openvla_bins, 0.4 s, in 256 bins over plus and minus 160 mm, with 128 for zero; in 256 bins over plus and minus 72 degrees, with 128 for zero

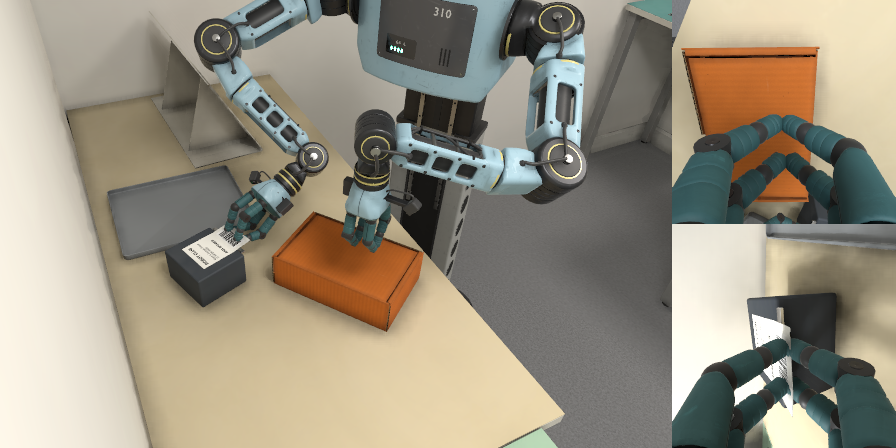R -208 17 1165, -71 69 -14, 33 50 80, 0, tips 19 -4 130, 19 8 130, -19 8 131, -19 -3 130. L 54 30 1031, -3 76 65, -49 55 -68, 0, tips 18 5 131, 19 -8 131, -19 -5 131, -19 8 131. Base. Camera 858, 3 -76 -65

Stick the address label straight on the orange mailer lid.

137 94 104 128 127 127 0 128 128 128 128 128 128 128 128 128 128 128 128 128 128 128 128 128 128 0 128 128 128 128 128 128 128 128 128 128 128 128 128 128 128
